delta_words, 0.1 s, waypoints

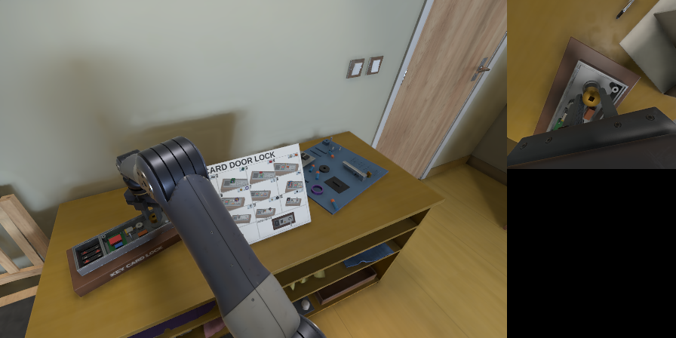R -339 644 527, 0 100 -1, 99 0 -13, 31. Base. Camera 734, 0 64 77, 100 0 0

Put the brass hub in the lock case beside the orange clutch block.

R right 1 down 6 near 1 close 31 B500500500
